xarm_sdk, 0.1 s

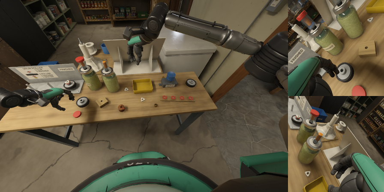R 553 -11 268, 0 2 -100, 82 57 2, 21, tips 15 28 124, 24 65 126, 6 65 125, -10 40 66, -21 39 59. L 439 380 102, 0 1 -100, -96 28 0, 52, tips 15 -13 124, 23 -80 125, 7 -81 125, -10 -40 66, -21 -39 60. Base. Camera 119 -8 556, 59 -7 -81, -10 -99 1
right.set_servo_cartesian([553.2, -10.5, 268.4, 179.1, -1.0, 124.7])
right.set_gripper_position(190)
right.move_thumb(15.2, 28.5, 124.4)
right.move_index(24.0, 65.0, 125.5)
right.move_middle(6.0, 64.9, 125.3)
right.move_ring(-9.9, 40.3, 66.2)
right.move_little(-21.0, 39.3, 59.5)
left.set_servo_cartesian([438.8, 379.7, 102.1, 179.8, 0.3, -106.2])
left.set_gripper_position(463)
left.move_thumb(14.8, -13.2, 124.1)
left.move_index(23.4, -80.2, 125.4)
left.move_middle(6.7, -80.7, 125.4)
left.move_ring(-9.8, -40.0, 66.0)
left.move_little(-21.5, -38.8, 59.6)
base.move(0.0, 0.0, 0.0)

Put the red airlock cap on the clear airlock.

right.set_servo_cartesian([536.1, -61.1, 267.0, 179.8, -0.9, 120.7])
right.move_thumb(15.4, 28.5, 124.4)
right.move_index(24.0, 65.1, 125.5)
right.move_middle(6.0, 65.0, 125.3)
right.move_ring(-10.0, 40.2, 65.7)
right.move_little(-20.7, 39.3, 59.5)
left.set_servo_cartesian([424.3, 374.1, 62.8, 179.9, -0.2, -112.2])
left.set_gripper_position(467)
left.move_thumb(14.9, -12.8, 124.1)
left.move_index(23.3, -80.4, 125.4)
left.move_middle(6.8, -80.8, 125.4)
left.move_ring(-9.9, -40.0, 66.0)
left.move_little(-21.1, -39.3, 59.3)
base.move(0.0, -0.1, 0.0)
